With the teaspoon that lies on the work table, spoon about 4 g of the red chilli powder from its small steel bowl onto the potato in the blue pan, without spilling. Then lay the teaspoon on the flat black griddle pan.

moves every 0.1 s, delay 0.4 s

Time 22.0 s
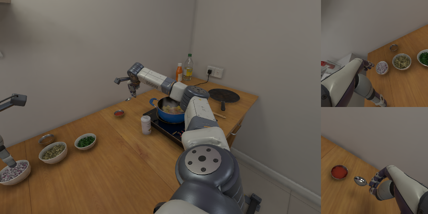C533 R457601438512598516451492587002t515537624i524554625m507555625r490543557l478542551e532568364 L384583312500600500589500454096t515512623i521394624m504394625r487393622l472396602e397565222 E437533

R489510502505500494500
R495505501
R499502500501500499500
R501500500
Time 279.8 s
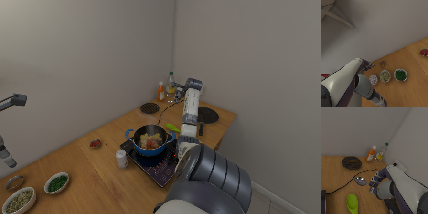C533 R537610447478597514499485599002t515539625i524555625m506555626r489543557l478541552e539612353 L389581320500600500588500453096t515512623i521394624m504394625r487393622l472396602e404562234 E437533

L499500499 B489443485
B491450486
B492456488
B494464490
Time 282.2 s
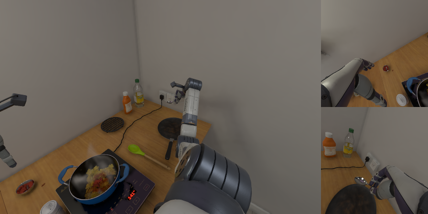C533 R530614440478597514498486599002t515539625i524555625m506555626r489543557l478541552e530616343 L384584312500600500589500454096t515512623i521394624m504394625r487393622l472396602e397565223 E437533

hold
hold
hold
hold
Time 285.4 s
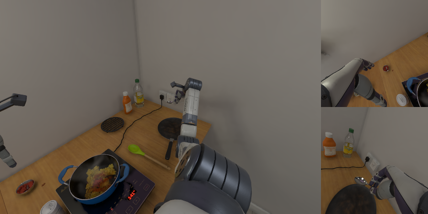C533 R530614440478597514498486599002t515539625i524555625m506555626r489543557l478541552e530616343 L384584312500600500589500454096t515512623i521394624m504394625r487393622l472396602e397565223 E437533

R499525499
R499532499501500500500
R499540499
R499545499
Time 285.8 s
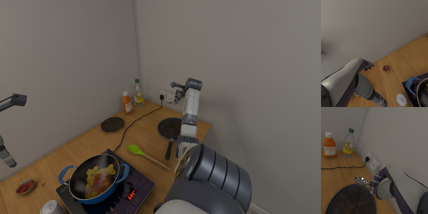C533 R530615440478597514498486599002t515539625i524555625m506555626r489543557l478541552e530617342 L384584312500600500589500454096t515512623i521394624m504394625r487393622l472396602e397565223 E437533

R499547499
R499546498501500500500
R499546498
R500546498501500500500
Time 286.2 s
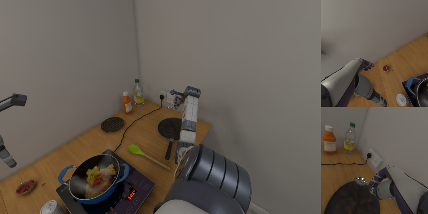C533 R530630440478597514498485599002t515539625i524555625m506555626r489543557l478541552e529623336 L384584312500600500589500454096t515512623i521394624m504394625r487393622l472396602e397565223 E437533

R500546498501500500500
R499543499
R499535499501500500500
R500527499
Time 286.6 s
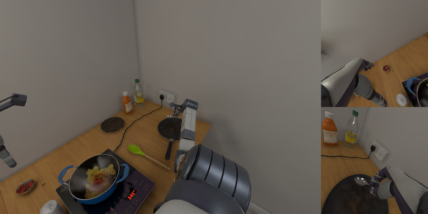C533 R530649439478596515497484599002t515539625i524555625m506555626r489543557l478541552e528628330 L384584312500600500589500454096t515512623i521394624m504394625r487393622l472396602e397565223 E437533

R500519499
R500513499
R500506500
Rt501507498m500496498
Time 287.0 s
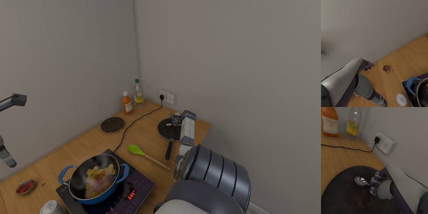C533 R529666439478596516497483599002t515539625i524555625m506555626r489543557l478541552e528630328 L384584312500600500589500454096t515512623i521394624m504394625r487393622l472396602e397565223 E437533

Rt500502500i500499500m500499500
Rt500499500i500501500m500501500
Rt500497500i500504500m500503500
Rt500495500i500505500m500505500
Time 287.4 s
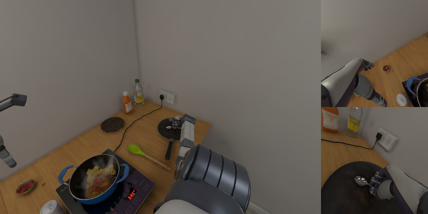C533 R530671439478596516497483599002t515539625i524555625m506555626r489543557l478541552e528630327 L384584312500600500589500454096t515512623i521394624m504394625r487393622l472396602e397565223 E437533

Rt500490499i500509500m500509499r500500503l500500502
Rt500490499i500506500m500507500r500498506l500500503
Rt500491499m500504500r500499504l500499503
Rl501497504
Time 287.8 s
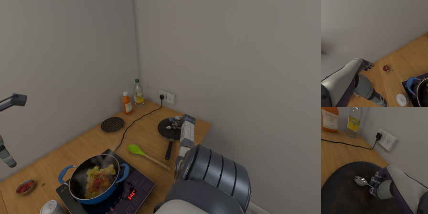C533 R530671439478596516497483599006t515536625i524558625m506557626r489543557l478541552e528630327 L384584312500600500589500454096t515512623i521394624m504394625r487393622l472396602e397565223 E437533

Rr500500502l501498504
hold
Rt500499501
Rt500500501r500500502l500500502
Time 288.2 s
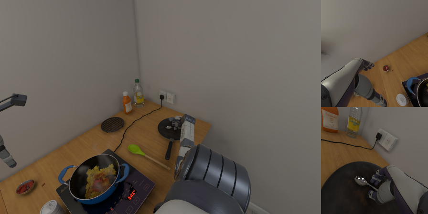C533 R530670439478596516497483599023t515527624i524564625m506565626r490541562l478541555e528630327 L384584312500600500589500454096t515512623i521394624m504394625r487393622l472396602e397565223 E437533

hold
Rt500501501
Rr500499501
R500500500t500496500i500505500m500505500
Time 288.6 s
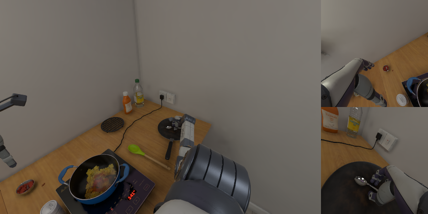C533 R530670439478596516497483599024t515526624i524565625m506565626r490541564l478539558e528630327 L384584312500600500589500454096t515512623i521394624m504394625r487393622l472396602e397565223 E437533

R499493500e496500501
R499483501t500495500
R500469501t500499500m500501500
R501459500t500501500
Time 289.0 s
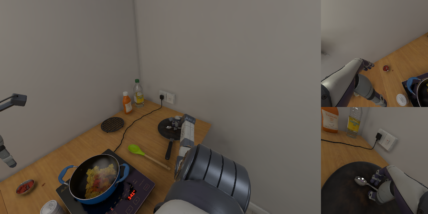C533 R530670439478596516497483599023t515527625i524565625m506565626r490541566l478539560e528630327 L384584312500600500589500454096t515512623i521394624m504394625r487393622l472396602e397566223 E437533

R500454500
R500455500
R500460500
R500468500
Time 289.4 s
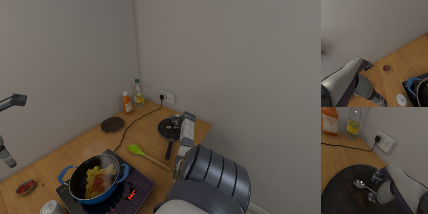C533 R529661439478596516497483598032t515523625i524569625m506570626r490540566l478539560e527629328 L384584312500600500589500454096t515512623i521394624m504394625r487393622l472396602e397565222 E437533

R500478500
R500485501
R500493500
hold
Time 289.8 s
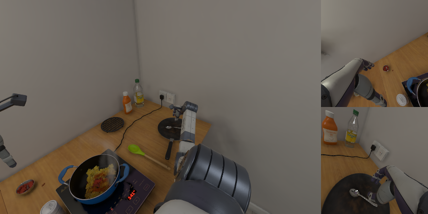C533 R529644439478596516497483598031t515524624i524569625m506569626r490540566l478539560e528627332 L384584312500600500589500454096t515512623i521394624m504394625r487393622l472396602e397565223 E437533

hold
hold
hold
hold
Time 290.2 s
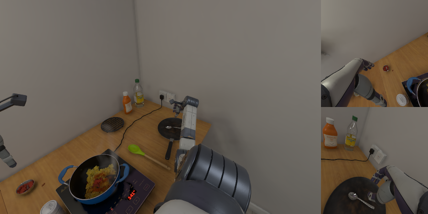C533 R529638439478596516497483599031t515524624i524569625m506569626r490540566l478539560e528626333 L384584312500600500589500454096t515512623i521394624m504394625r487393622l472396602e397565223 E437533

hold
hold
hold
hold
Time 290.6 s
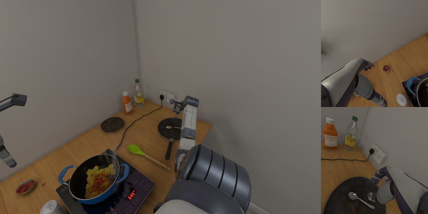C533 R529638439478596516497483599031t515524624i524569625m506569626r490540566l478539560e528626333 L384584312500600500589500454096t515512623i521394624m504394625r487393622l472396602e397565223 E437533

hold
hold
hold
hold
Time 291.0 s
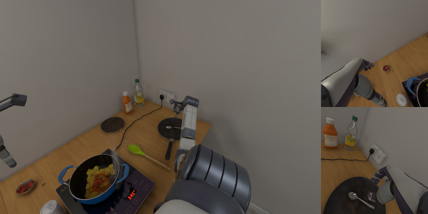C533 R529638439478596516497483599031t515524624i524569625m506569626r490540566l478539560e528626333 L384584312500600500589500454096t515512623i521394624m504394625r487393622l472396602e397565223 E437533

hold
hold
hold
hold
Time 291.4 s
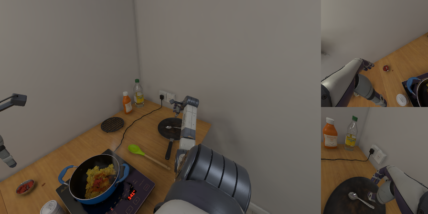C533 R529638439478596516497483599031t515524624i524569625m506569626r490540566l478539560e528626333 L384584312500600500589500454096t515512623i521394624m504394625r487393622l472396602e397565223 E437533

hold
hold
hold
hold
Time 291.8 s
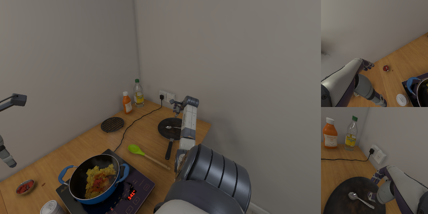C533 R529638439478596516497483599031t515524624i524569625m506569626r490540566l478539560e528626333 L384584312500600500589500454096t515512623i521394624m504394625r487393622l472396602e397565223 E437533

hold
hold
hold
hold
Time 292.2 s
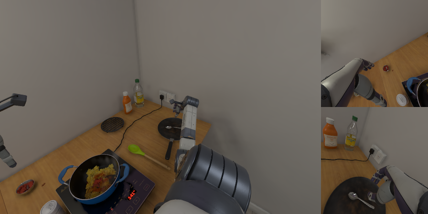C533 R529638439478596516497483599031t515524624i524569625m506569626r490540566l478539560e528626333 L384584312500600500589500454096t515512623i521394624m504394625r487393622l472396602e397565223 E437533

hold
hold
hold
hold
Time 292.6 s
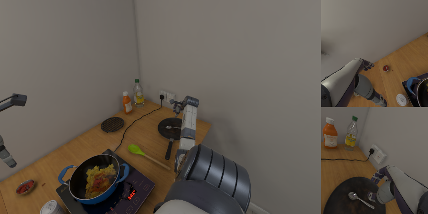C533 R529638439478596516497483599031t515524624i524569625m506569626r490540566l478539560e528626333 L384584312500600500589500454096t515512623i521394624m504394625r487393622l472396602e397565223 E437533

hold
hold
hold
hold
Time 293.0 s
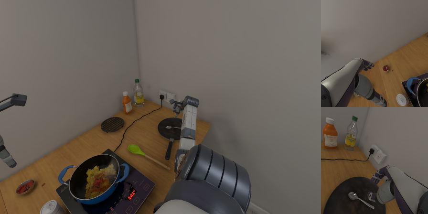C533 R529638439478596516497483599031t515524624i524569625m506569626r490540566l478539560e528626333 L384584312500600500589500454096t515512623i521394624m504394625r487393622l472396602e397565223 E437533

hold
hold
hold
hold
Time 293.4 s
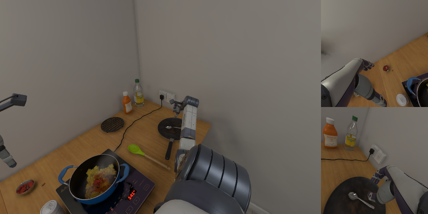C533 R529638439478596516497483599031t515524624i524569625m506569626r490540566l478539560e528626333 L384584312500600500589500454096t515512623i521394624m504394625r487393622l472396602e397565223 E437533

hold
hold
hold
hold
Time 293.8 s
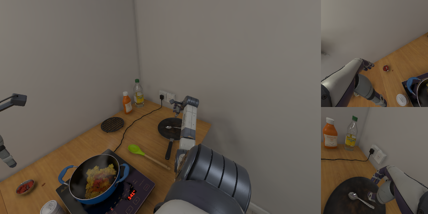C533 R529638439478596516497483599031t515524624i524569625m506569626r490540566l478539560e528626333 L384584312500600500589500454096t515512623i521394624m504394625r487393622l472396602e397565223 E437533

hold
hold
hold
hold
